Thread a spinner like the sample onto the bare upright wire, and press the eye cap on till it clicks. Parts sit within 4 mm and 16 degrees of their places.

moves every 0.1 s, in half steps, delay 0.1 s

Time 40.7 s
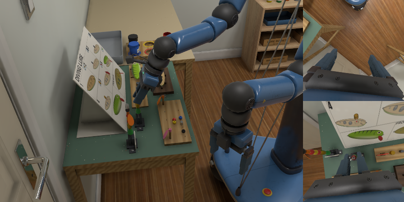C538 R475672472453588495490500599023e560618529 L543671395500600500565500424094e605630443

R568510503498538490500
R555518498498552486500
R538524495497560483500
R533526492496564482500
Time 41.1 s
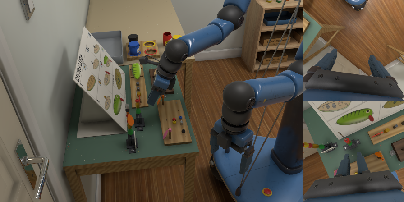C538 R488674472461592508521501598023e565620527 L544671395500600500565500424094e605630443

R533526492493564483500
R533524492490564484500
R534522490487564485497
R535522488487564487500
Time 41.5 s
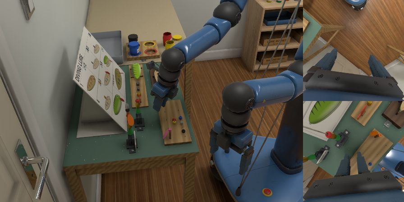C538 R495680470480597517565500576023e560613520 L543671395500600500565500424094e605630443

R533524487486564488500
R531524487485564490500
R530524484483564494500
R530524484482564496500
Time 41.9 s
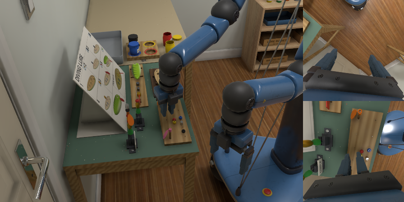C538 R502686467495599512593500536020e557610518 L543671395500600500565500424094e605630443

R530522486482560496500
R521522490486546497500
R513524496491530500500
R504516496496514500500
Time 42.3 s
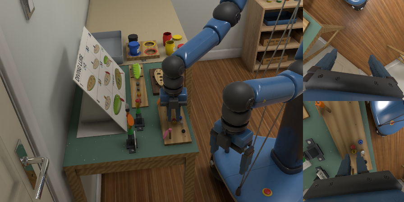C538 R507691465500600501600500496020e560614521 L543671395500600500565500424094e605630443

R501508498
R500502500500500500500
hold
hold
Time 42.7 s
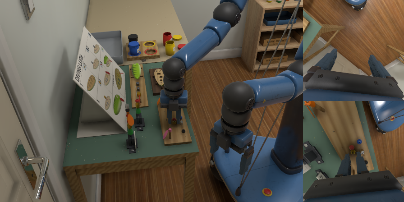C538 R508693464500600500600500492020e560614521 L543671395500600500565500424094e605630443

hold
R500500500
R500502500
R500508500
R500516500
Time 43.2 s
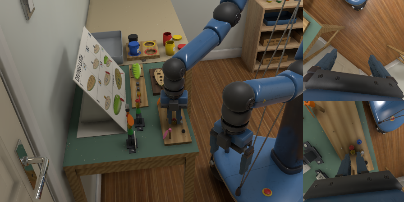C538 R508693464500600500600500492020e560614521 L543671395500600500565500424094e605630443

R500518500
R500516500
R500510500
hold
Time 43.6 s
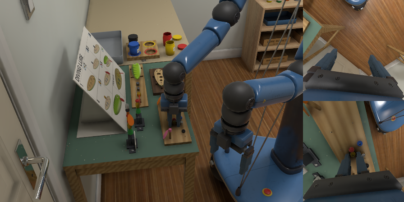C538 R508697464500600500600500492020e559612520 L543671395500600500565500424094e605630443

hold
R500500500500500500490
hold
R500498500
hold
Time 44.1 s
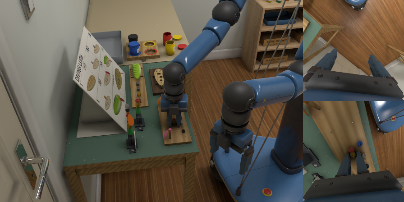C538 R508698464500600500600500492018e559612520 L543671395500600500565500424094e605630443

hold
hold
R500484500
R500464500
R499438502500494500500
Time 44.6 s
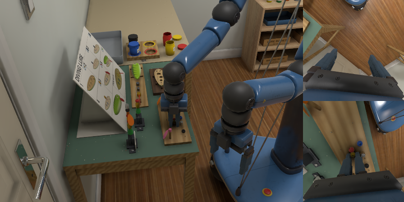C538 R508696464500600500600500492014e559613520 L543671395500600500565500424094e605630443

R494420504500484500500
R484426505500464500500
R474440507500446500500
R469450509502438501500
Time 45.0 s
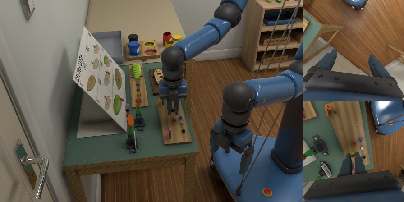C538 R506681465500600499600500507014e561615523 L544671395500600500565500424094e605630443

R468458506502436501500
R470460507500436500500
R471460508500438500500
R470458507500438500500
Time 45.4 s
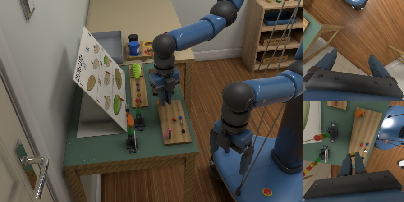C538 R499671467500600500585500553014e557613523 L543671395500600500565500424094e605630443

R470460507502436501500
R469460509502436501500
R471460508500436500500
R471458508500436500500
